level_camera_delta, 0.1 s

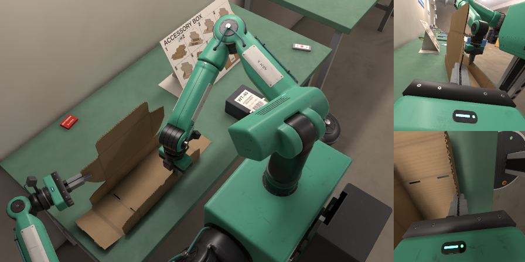R -75 1108 648, 0 100 1, 78 0 -63, 3. L -352 1000 570, 82 1 57, 57 3 -82, 2. Base. Camera 2017, 0 80 60, 100 0 0

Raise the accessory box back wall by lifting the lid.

R499501500500501501497 L504500494500486498513 B500500500
